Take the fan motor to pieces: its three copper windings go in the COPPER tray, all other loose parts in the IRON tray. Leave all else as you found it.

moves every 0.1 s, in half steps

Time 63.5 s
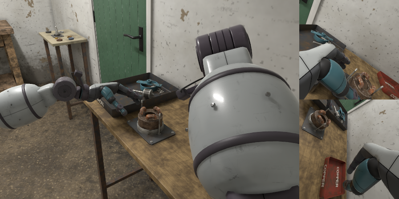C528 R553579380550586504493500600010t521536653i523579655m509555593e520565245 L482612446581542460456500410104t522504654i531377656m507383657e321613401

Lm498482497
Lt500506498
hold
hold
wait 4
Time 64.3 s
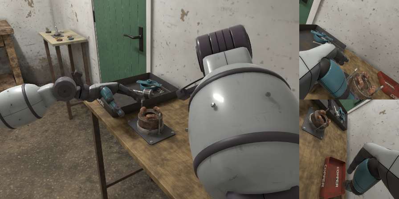C528 R553579380550586504493500600010t521536653i523579655m509555593e520565245 L482612446581542460456500410119t522514652i530370654m506370655e321613401

R477508522 L519508491t499492502i500502501m500502500
R454516542 L537518482t499490502i500506501m500506500
R437522559 L547524478t500491501i500506501m500509500
R435522563 L545522480i500505500m500505500
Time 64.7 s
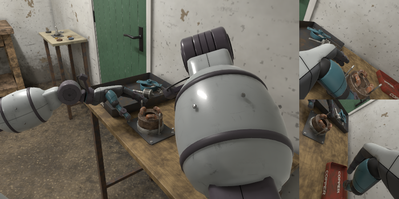C528 R546582386550587503493500600010t521536653i523579655m509555593e520570252 L488614443581542460456500410108t521504653i530376655m506376655e327616398

R430524564 L543520479i500504500m500504500
R429526562 L543520477t500492501i500505501m500503500
R429526562 L541520477t499500500i500501500m500501500
R432524564 L539518479t500495500i500503500m500502500
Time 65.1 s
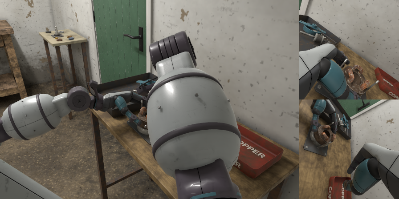C528 R532587400550586503493500600010t521536653i523579655m509555593e517578267 L497619439581542460456500410098t521499654i530381655m506380654e336619393

R432526564 L524512488t501480501i500513501m500507500
R432526564500502500500 Lt500499500i500500499m500503500
R429528562 Lt500503500i500496499m500504500
R430528564 Lt501484500i500508500m500505500
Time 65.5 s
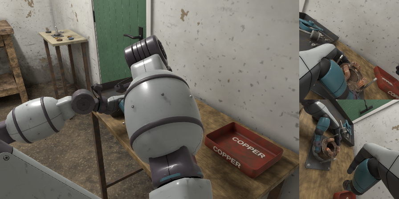C528 R517593413550587503494500600010t521536653i523579655m509555593e512586282 L500620437581542460456500410094t521498654i530384655m506384654e339620392

R433534562 L500502502498500500500t502462497i499524500m500512499
R435534559 Lt503446491i499533498m500517498
R444536552
R456536542 Lt504447490i500534497m499519498
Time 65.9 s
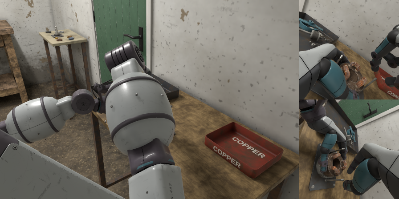C528 R504599425550587503494501600010t521536653i523579655m509555593e505592295 L500620437581542459455500410086t521494654i529388655m507387654e339620392

R476526524
hold
hold
hold
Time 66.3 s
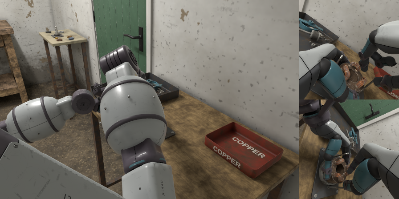C528 R501603428550586503494500600010t521536653i523579655m509555593e503594298 L500620437581542459455500411086t521495654i530388655m507388654e339620392

R500518500 L500508502
R500536500 L500514502t504448491i500532498m499517499
R502544498 L500518502
R504536499 L500522502t503450491i499531498
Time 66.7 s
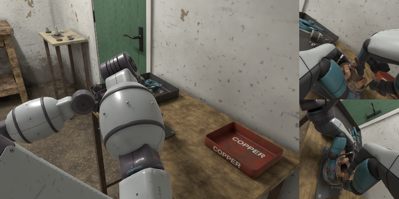C528 R501608427550587503494500600010t521536653i523579655m509555593e501596296 L500620437581542459455500411086t523495654i531388655m507388654e339620392

R504522501 L500522502
R502510502
hold
Rt500502500i500497500
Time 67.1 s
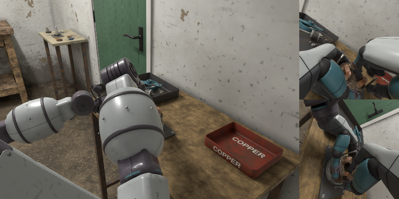C528 R501611427550587503494500600010t521536653i523579655m509555593e500596294 L500621437581542460455501411086t524495654i531388655m508388654e338620393

Rt500505500i501494500
Ri501494500
Rt500504500i501494500 L502520502497498505500
Rt500504500i501494500
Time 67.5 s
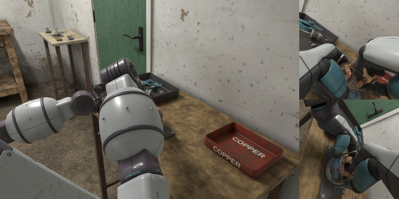C528 R501611427550587503494500600002t522541653i524573655m509555593e500596294 L500621437581542460455502411086t524495654i531388655m508388654e338620393

Rt500504500i501494500 Lt501451492i498530498m498516499
Rt500504500i500499499
Rt500506498i501490497m500500499
Rt502523491i504474489m500500496
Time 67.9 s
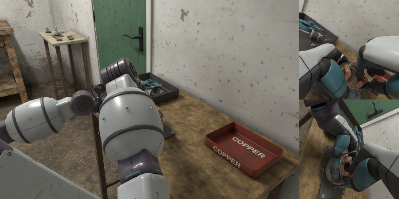C528 R501611427550587503494500600000t522545653i525570655m509555592e500596294 L500621437581542460455502411086t525495654i531388655m508388654e338620393

Rt504537482i508460479
Rt505541479i505456474m500500496
R496500501m500500496
R500492502i507457475m500500496
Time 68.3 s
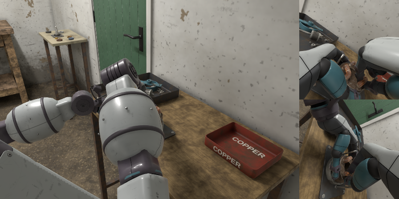C528 R501611427550587503494500600000t522547652i526568655m509555587e500597294 L499621437581542460455502411086t525495654i531388655m508388654e338620393

R503484504m500500496
R503478504
R500472502i508460476m500500496
R498472500i508465479
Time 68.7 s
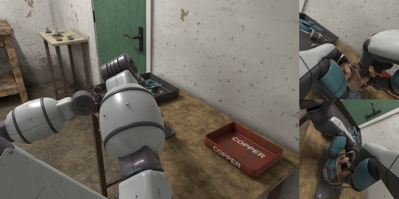C528 R501607427550586503494500600000t523551651i526562653m509555582e501596295 L500621437581542460455502411086t525495654i531388655m508388654e338620393

R500460500t504537481i508464478m500500496
R502452502e519482519
R502448502i507467480m500501498e522480521
R503452504t509535482
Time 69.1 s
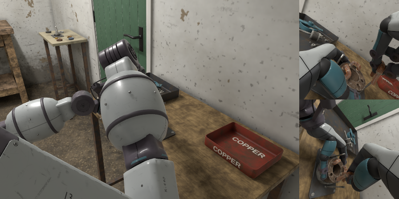C528 R501597427550586503494500600000t519553650i526560652m509556579e504593299 L500621437581542460455502411086t525495654i531388655m508388654e338620393

R501470504
hold
R502502502t510535482
hold
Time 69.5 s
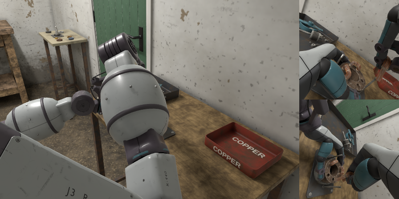C528 R501594427550586503494500600000t518553650i526560652m509556578e505592300 L500621437581542460455502411086t525495654i531388655m508388654e338620393

Rt509535482i507466480
hold
R503502506i507466479
R505504505i507466479
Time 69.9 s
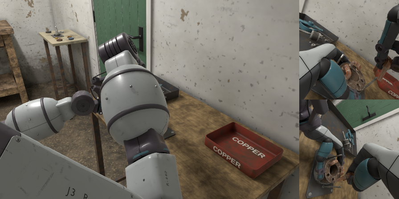C528 R501594427550586503494500600000t516553650i526559652m509556578e505591301 L500621437581542460455502411086t525495654i531388655m508388654e338620393

R505504505i507466479
Rt511535482
hold
hold
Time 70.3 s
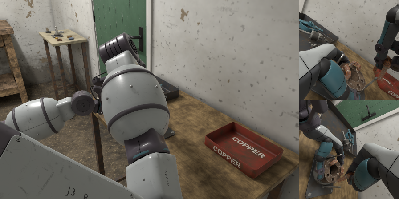C528 R501594428550586503494500600000t514553649i527558652m509556578e505591301 L500621437581542460455502411086t525495654i531388655m508388654e338620393

R522476496502494502500t512533484i507468481
R545452489507488503500t511527488i505474486m500500499
R577456477509484503500t510521492i504480490
R596482470509482505500t509515496i502486494m500501499
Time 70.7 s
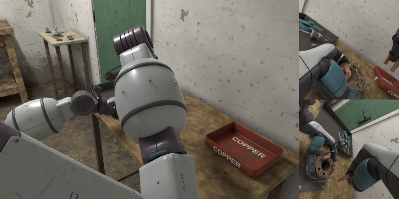C528 R511587425549587511485496599000t514552650i526559653m509556578e511587295 L500621437581542460455502411086t525495654i531388655m508388654e338620393

R610504466509480505500t509509498i501492497
R610516468511480504500t508507499i499493498
R610528468511480504500t506506499i497494498m500499501
R606532468511480504500t507506499i500495498
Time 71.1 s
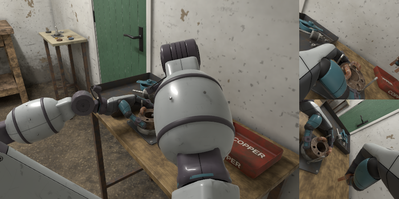C528 R533590418544587524471488595000t515549652i526560654m509556578e516581277 L500621437581542460455502411086t525495654i531388655m508388654e338620393

R606538468511480504500t508506499
R602546469509480505500i501497499
R600552469509480503500t507508498i500498499
R597558472511480502500
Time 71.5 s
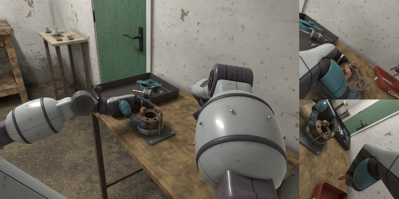C528 R553599412537586535458482589000t517546653i526560654m509556578e520575265 L500621437581542460455502411086t525495654i531388655m508388654e338620393

R589568475511480504500i500499500
R579576477509480505500t505509498
R558580482509482503500
R537580490506486501500t504508498i500498499
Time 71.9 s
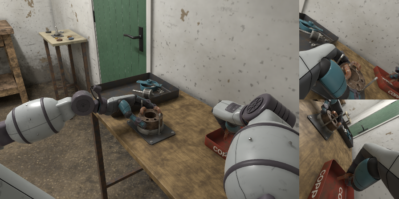C528 R567614408529584546447474581000t518547653i526562654m509556578e519576263 L500621437581542460455502411086t525495654i531388655m508388654e338620393

R521564490504492499500t504509498i501495498
R518542485500496500500t503507499i501496499
R515528479t501503500i500499500
R515522481t500500499i500501501
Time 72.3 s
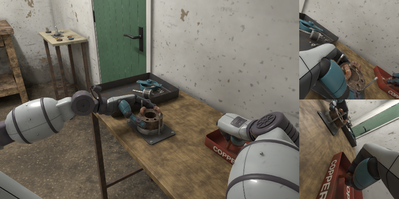C528 R570621404528583548445473579000t518547653i526563655m509556578e516579264 L500621437581542460455502411086t525495654i531388655m508388654e338620393

R510520488i500501500
R506512497t500499500
R502508502t500499500i499501500
Rt500498500i499504501
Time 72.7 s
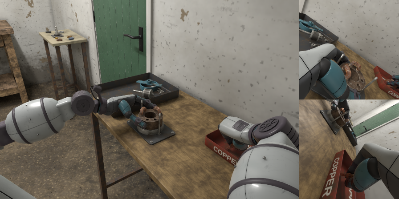C528 R571623403528583547445473579000t518543653i526562654m509556578e516579263 L500621437581542460455502411086t525495654i531388655m508388654e338620393

Rt502495499i498512501m500499504
Rt503491499i497524501m500498508
Rt503489500i498519498m500499510
Rt501493501i499508499m500498505
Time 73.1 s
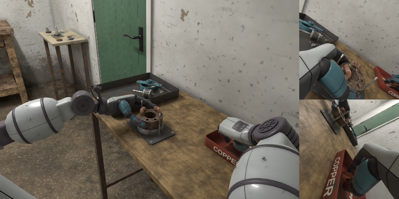C528 R571623403528584547445474579015t521533653i523582654m509554587e515580263 L500621437581542460455502411086t525495654i531388655m508388654e338620393

Ri500499500m500499504
Rm500500503
Rt500501500
R503496495m500501502
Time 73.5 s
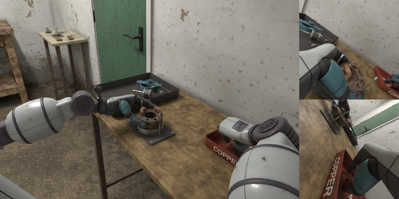C528 R571623403528584547445474579015t521531653i523580655m509553591e515580263 L500621437581542460455502411086t525495654i531388655m508388654e338620393

R509480480496494501500m500501502
R495462483494490503500m500501502
R459448509492486503500
R423450537491484506500
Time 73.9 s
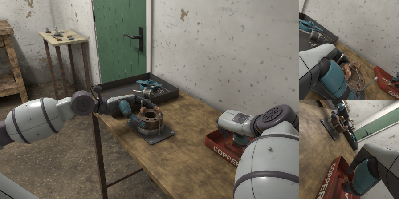C528 R565615402524586546440476576015t521531653i523580655m509554593e518576261 L500621437581542460455502411086t525495654i531388655m508388654e338620393

R409452550490484504500
R405458552491486506500e515486530
R404464554491484506500t501501500e514490536
R406466554493484505500t501502500e513494544
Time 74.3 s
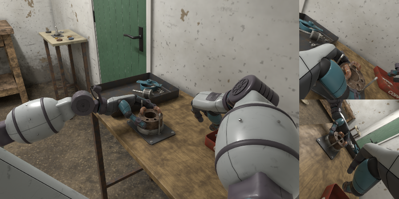C528 R545606412517589542432479571015t521532653i523580655m509554593e521573267 L500621437581542460455502411086t525495654i531388655m508388654e338620393

R404472556491484506500t500503500
R406470556490484504500t500503500
R404474556492484503500t500503500
R402478557493484505500
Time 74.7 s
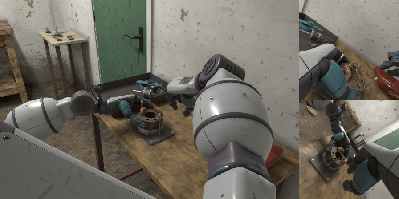C528 R525600423510592539426481564011t522536653i523580655m509554593e523573278 L500621437581542460455502411086t525495654i531388655m508388654e338620393

R402482557491484506500
R402484559491484506500
R402492559491486506500e496498576
R408502556493486505500
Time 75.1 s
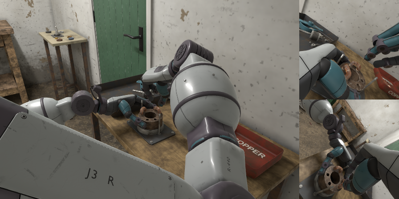C528 R503597434504594533420483557010t522536653i523580655m509554593e522574294 L500621437581542460455502411086t525495654i531388655m508388654e338620393

R425518547494486503500
R447526533494490503500
R474518516
hold
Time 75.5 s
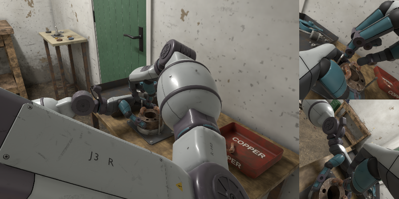C528 R494600439501595531417484553010t522536653i523580655m509554593e520575303 L500621437581542460455502411086t525495654i531388655m508388654e338620393

hold
hold
R503524504
R502546502
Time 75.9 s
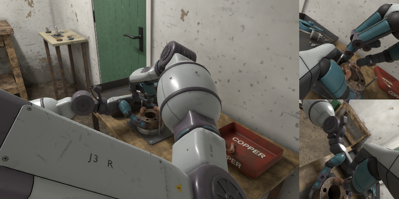C528 R494603439500595531417483553010t522536653i523580655m509554593e519575303 L500621437581542460455502411086t525495654i531388655m508388654e338620393

R500558502
R500548502
R500530502
hold
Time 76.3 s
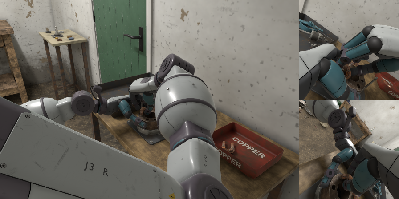C528 R493611439500595531417483553010t522536653i523580655m509554593e517579302 L500621437581542460455502411086t525495654i531388655m508388654e338620393

hold
Rt500502500i500499500
Rt499505500i500496500
hold
Rt500505500i501496500
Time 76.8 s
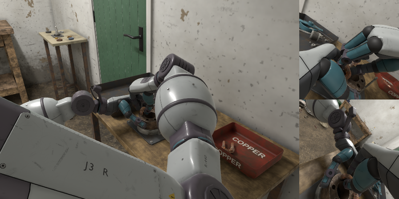C528 R493611439500595531417483553005t521540653i523577655m509554593e517579302 L500621437581542460455502411086t525495654i531388655m508388654e338620393

Rt500505500i500496500
Rt500505500i500496500
Rt500499500i500496500
Rt500499499i500496500
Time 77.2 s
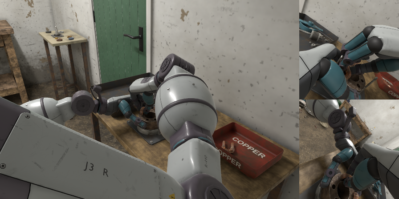C528 R494611439501595531417483553000t521543654i524572655m509554593e517579302 L500621437581542460455502411086t525495654i531388655m508388654e338620393

Ri500495500
Rt501509498i501494498
Rt503526491i504478490m500500497
Rt505540482i507465481m500499496
